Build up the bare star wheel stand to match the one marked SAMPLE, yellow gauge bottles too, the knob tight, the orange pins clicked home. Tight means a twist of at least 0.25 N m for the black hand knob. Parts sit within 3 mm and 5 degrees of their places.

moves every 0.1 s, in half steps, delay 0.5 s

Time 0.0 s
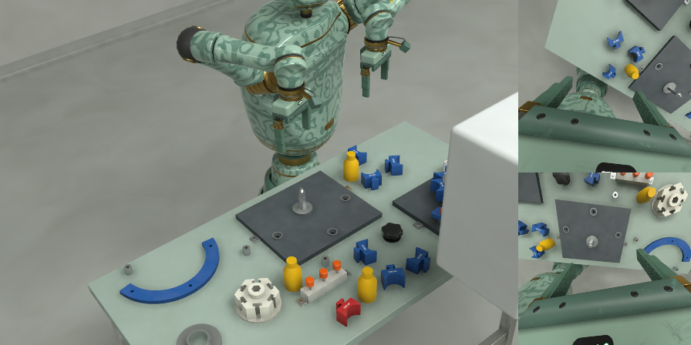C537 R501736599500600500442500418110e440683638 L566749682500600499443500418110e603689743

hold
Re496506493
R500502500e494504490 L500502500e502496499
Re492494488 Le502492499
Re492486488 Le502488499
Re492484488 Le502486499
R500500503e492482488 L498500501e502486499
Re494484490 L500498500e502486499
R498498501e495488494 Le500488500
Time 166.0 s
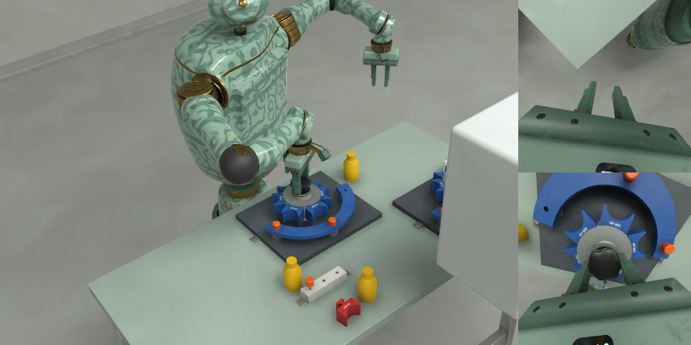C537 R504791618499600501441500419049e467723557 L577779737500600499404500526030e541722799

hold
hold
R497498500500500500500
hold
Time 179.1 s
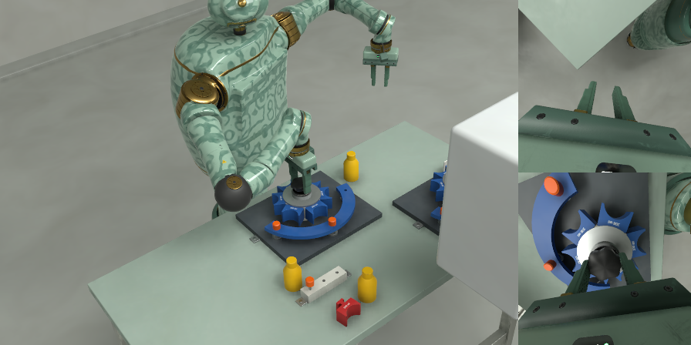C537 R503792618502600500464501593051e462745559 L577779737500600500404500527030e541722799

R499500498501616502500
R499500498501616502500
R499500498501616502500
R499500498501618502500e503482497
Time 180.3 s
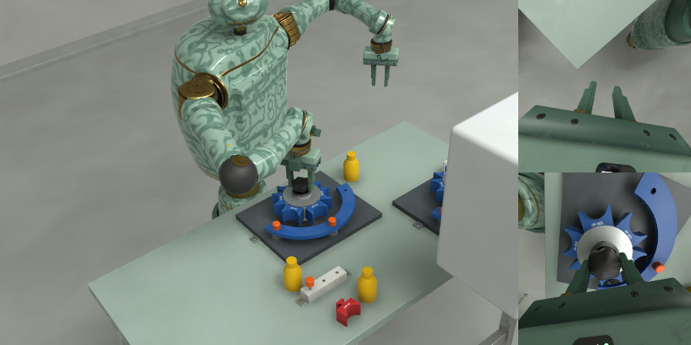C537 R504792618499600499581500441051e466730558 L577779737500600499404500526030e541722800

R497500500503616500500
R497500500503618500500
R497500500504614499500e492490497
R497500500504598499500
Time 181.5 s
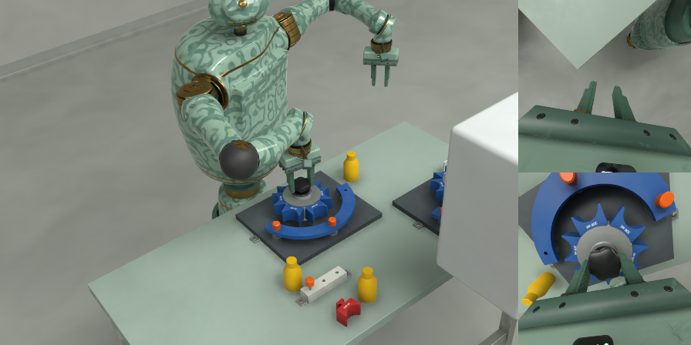C537 R504792618499600501409500458051e468721558 L577779737500600499404500526030e541722800

hold
R500500500500500500500
hold
hold
hold
R499500498500500500518
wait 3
R498498501500492500500
R498498501500468497500
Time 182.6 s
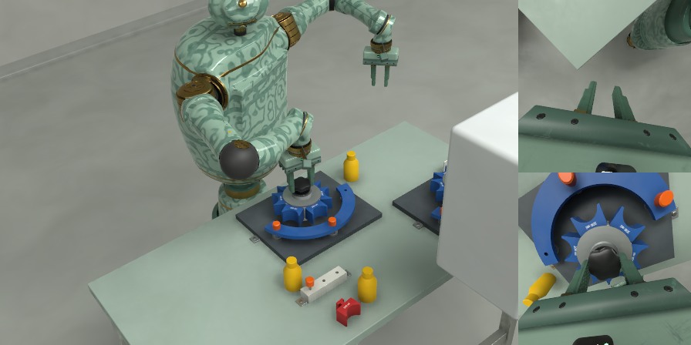C537 R504792618499600501409500459051e468721558 L577779737500600500404500526030e541722800

R498500501500438497500
R497500500500410500500
R497500500500392500500
R498500501500386500500
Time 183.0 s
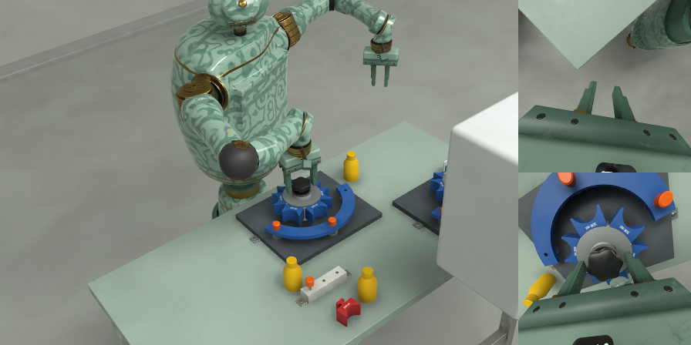C537 R504792618499600501409500458069e468721558 L577779737500600500404500526030e541722800

R500500500499384498500
R500498500499384498500e498522501
R500498500499384498500
R500500500500382500500
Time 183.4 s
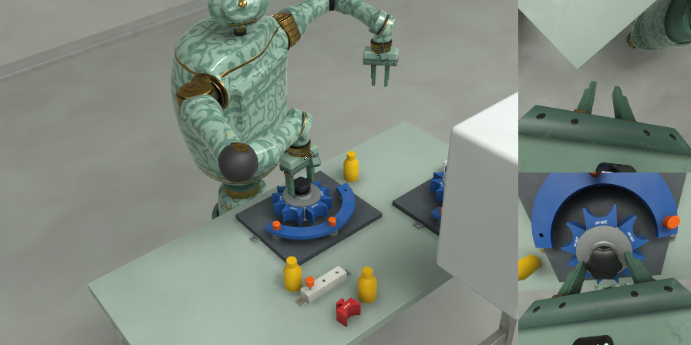C537 R503792618499600501441501419069e467723557 L577779737500600500404500526030e541722800

R499500498500382500500
R500500500499384498500
R498500501499384498500
R500500500499384498500e497528503
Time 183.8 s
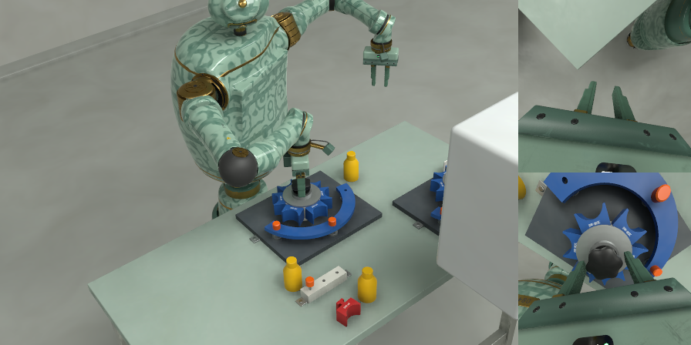C537 R503792618499600500522501402069e466728557 L577779737500600499404500526030e541722800

R500500500499384498500
R499500498499384498500
R499498498499384498500
R500498500499384498500
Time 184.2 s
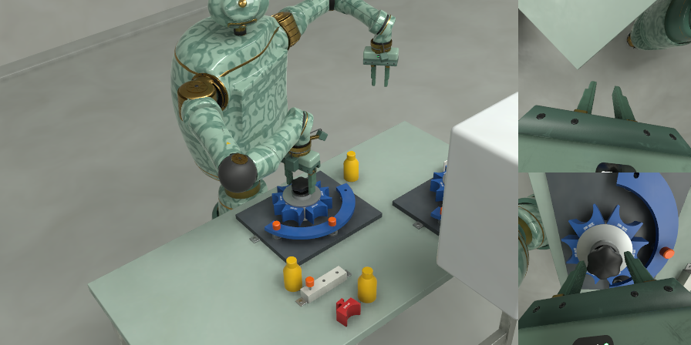C537 R503792618499600500588501453069e466731558 L577779737500600500404500526030e541722800

R498500501499384498500
R498500501500384500500e494528505
R500500500499384498500
R500500500499384498500
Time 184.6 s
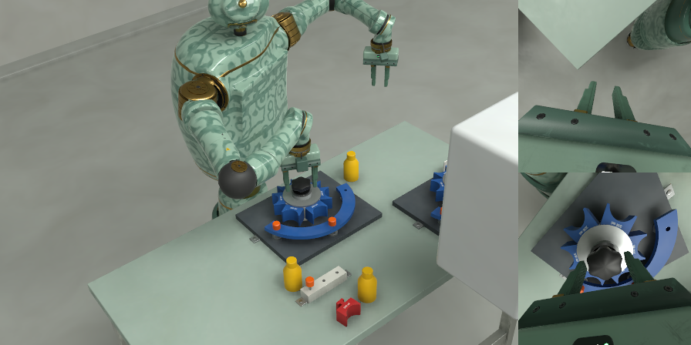C537 R503792618500600499593500537069e465736558 L577779737500600500404500527030e541722800

R500500500499384498500
R500500500500384500500
R500500500499388498500e494528508
R500500500499404498500
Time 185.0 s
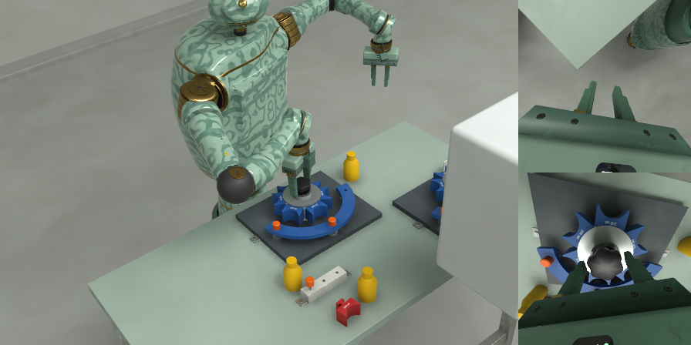C537 R503792618501600499543500590069e464740558 L577779737500600500404500526030e541722800

R498500501500428500460
R498498501500460500460
R500498500500486500460
R500498500500498500490
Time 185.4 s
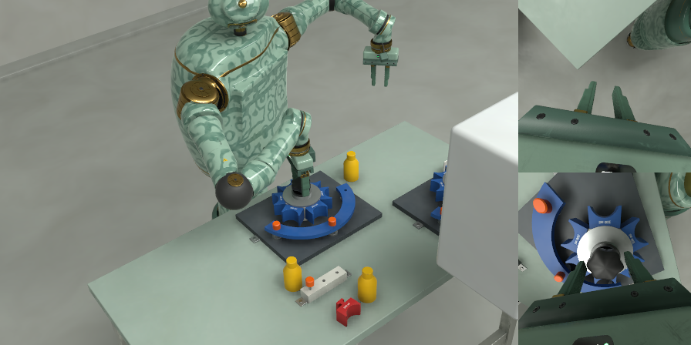C537 R503792618501600500451500587069e462747559 L577779737500600499404500526030e541723800

R500498500499508498490
R500500500500532500490
R500500500500562500500
R500500500500590500500
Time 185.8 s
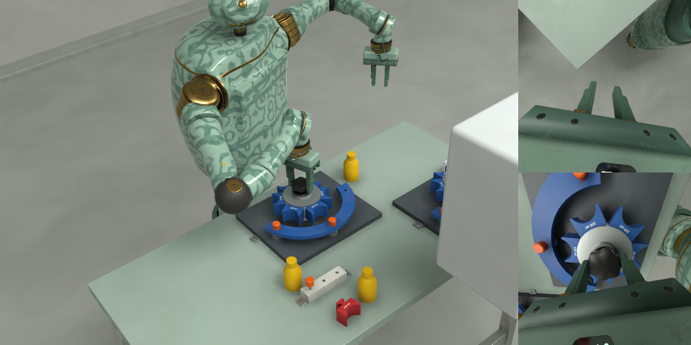C537 R503792618501600501418500557051e461749560 L577779737500600500404500526030e541723800

R500500500500608500500e506480498
R500500500500614500500
R500500500501616502500
R502500499501618502500
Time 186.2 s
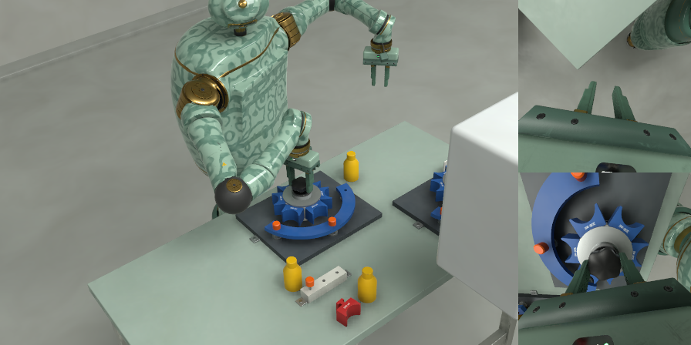C537 R503792618501600501424500565051e461748560 L577779737500600500404500526030e541723800

R502500499501618502500
R500500497500616500500e506482498
R500500497500616500500
R500500497500616500500
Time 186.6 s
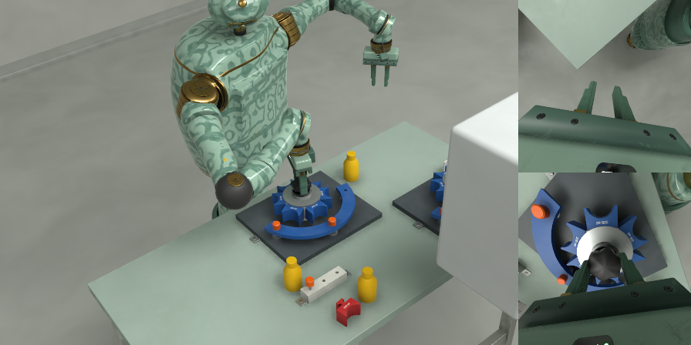C537 R503792618501600499498501600051e463742559 L577779737500600499404500526030e541722800

R500500497500618500500
R499500496500618500500
R497500497501616502500
R497500497501616502500
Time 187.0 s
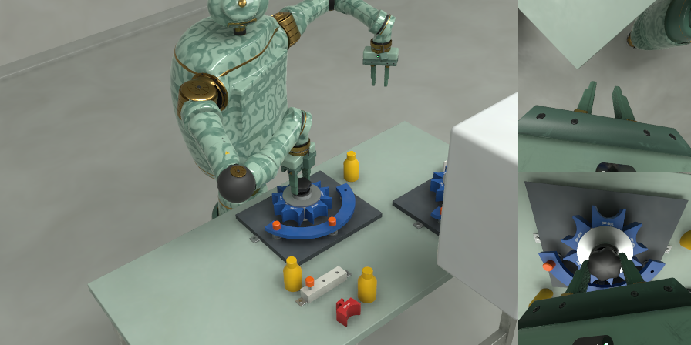C537 R503792618500600499574501567051e465737558 L577779737500600499404500526030e541722800

R497500497501618502500e500484497
R497500497501618502500
R496500498501616502500
R496500498503616500500
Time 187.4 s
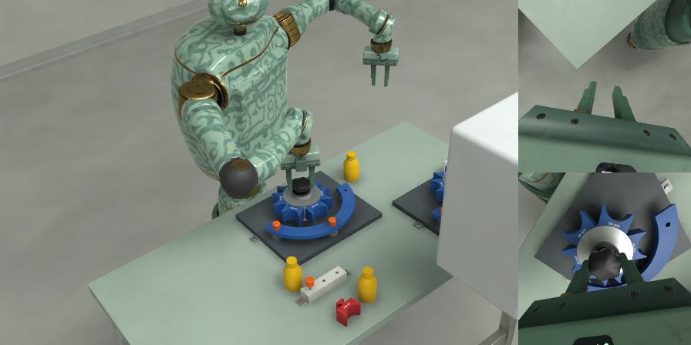C537 R504792618499600499599501487051e466732558 L577779737500600499404500526030e541722800

R496500498503618500500
R496500498503616500500
R494500500503616500500e495490497
R494500500503618500500
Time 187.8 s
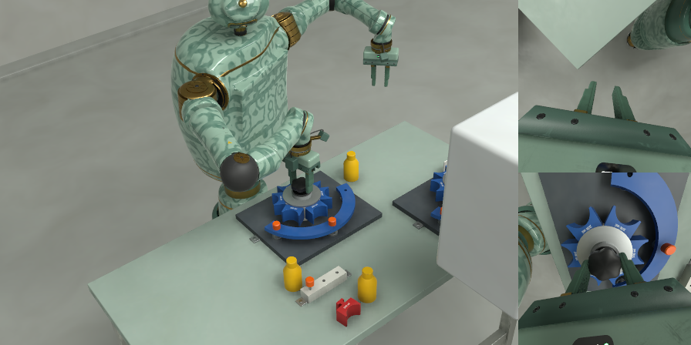C537 R504792618499600499555500416051e467728558 L577779737500600499404500526030e541722800

R494500500504614499500
R496500501504596499500
R496500501503572497500
R496500501502540499500
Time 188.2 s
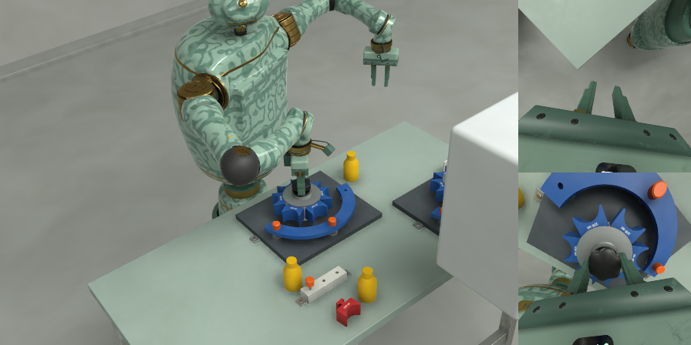C537 R504792618499600500473499404051e468724558 L577779737500600499404500526030e541722800

hold
hold
R497500500500500500500
hold
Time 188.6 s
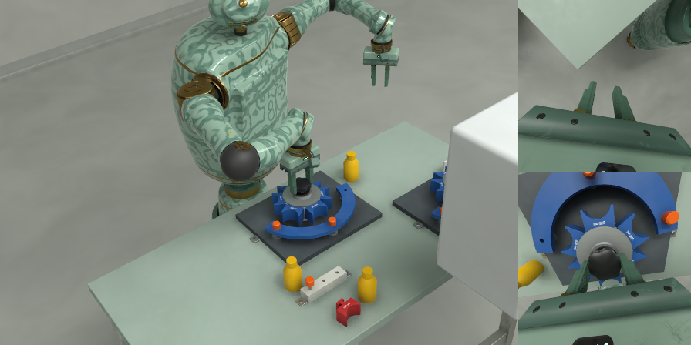C537 R504792618499600501414500449051e468721558 L577779737500600500404500526030e541722799

hold
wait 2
R500500500500500500500
hold
hold
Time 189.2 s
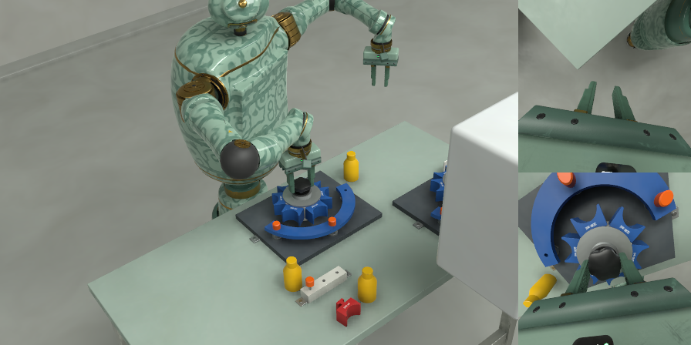C537 R504792618499600501408500460051e468721558 L577779737500600500404500526030e541722800

hold
R500500500500500500518
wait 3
R497498500502490499500
R496498501502464499500
R496500501502436499500
R498500501500408500500
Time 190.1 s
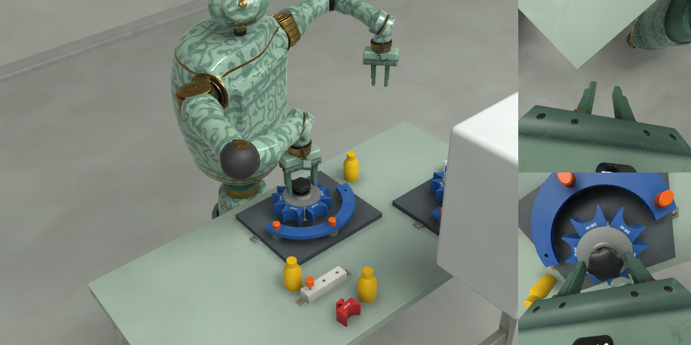C537 R504793618499600501408500460069e468721558 L577779737500600500404500526030e541722800

R498500501499390498500
R498500501499384498500
R499500498499384498500
R500498500500384500500e497522500
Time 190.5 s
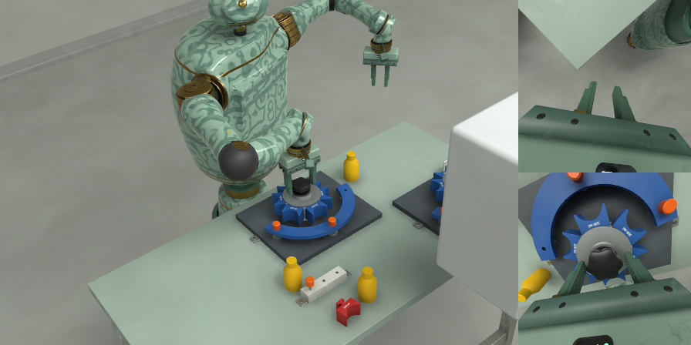C537 R503793618500600502421501439069e467722557 L577779737500600500404500526030e541722800

R500498500500384500500
R500500500499384498500
R500500500499382498500
R500500500499382498500
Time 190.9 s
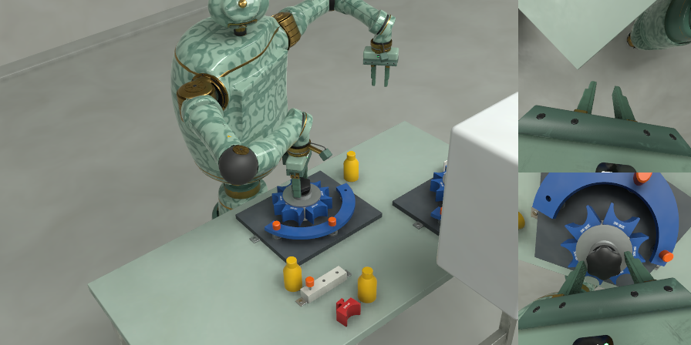C537 R503793618499600501491501400069e467725557 L577779737500600500404500526030e541722800

R500500500499384498500
R499500498497384500500e497526503
R499498498498382501500
R500498500500384500500
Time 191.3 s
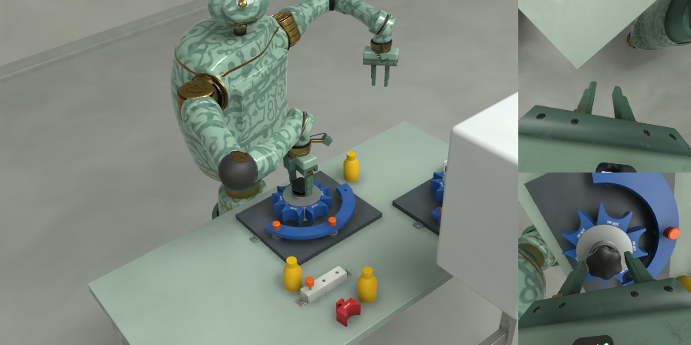C537 R503792618499600500570501428069e466729557 L577779737500600499404500526030e541722800

R500500500499384498500
R500500500499384498500
R498500501500384500500
R500500500500384500500
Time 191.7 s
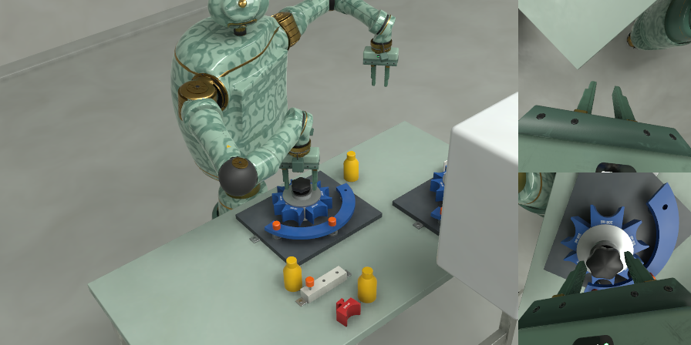C537 R503792618499600499600501506069e466734558 L577779737500600499404500526030e541722800

R500500500499382498500e491528502
R500500500500384497500
R498500501500384500500
R500498500499384498500
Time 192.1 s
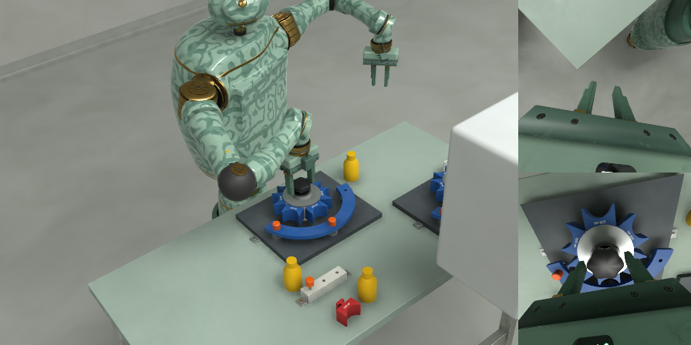C537 R503792618500600499561501579069e465738558 L577779737500600500404500526030e541722800

R500498500499388498500e492528507
R498500501500406500500
R498500501500432500460
R500500500500464500460
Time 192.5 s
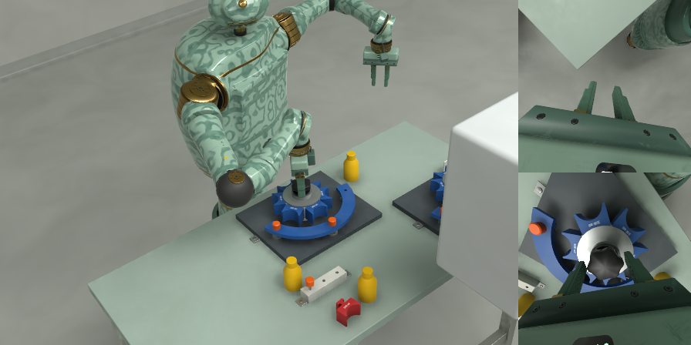C537 R503793618501600500480501598069e463743559 L577779737500600500404500527030e541722800

R500500500500488500460
R500500500500500500490
R500500500500510500490
R500500500500534500490
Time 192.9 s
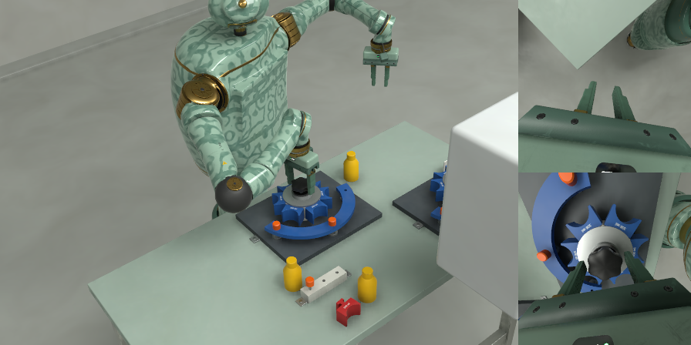C537 R503792618501600500422501563067e462748560 L577779737500600500404500526030e541723800

R500500500500560500500
R500500500500586500500
R500500500501604502500
R500500500501612502500e505482496
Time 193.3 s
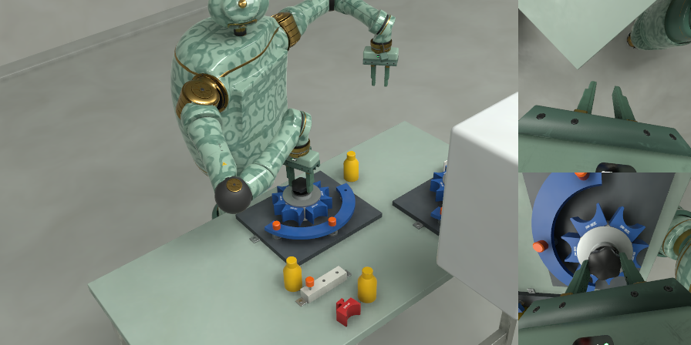C537 R503792618501600500420501560051e462748560 L577779737500600500404500526030e541722800

R500500500501612502500
R500500500503612500500
R499500498502612499500
R500500497502610499500
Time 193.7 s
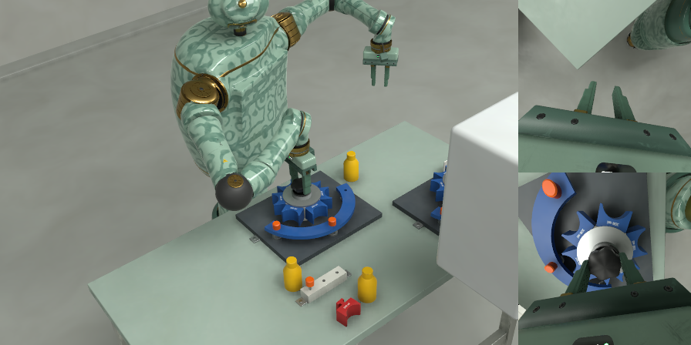C537 R503792618501600499467501594051e463744559 L577779737500600500404500526030e541722800

R500500497502610499500
R500500497502612499500
R499500498502612499500
R499500498500612500500e502486496
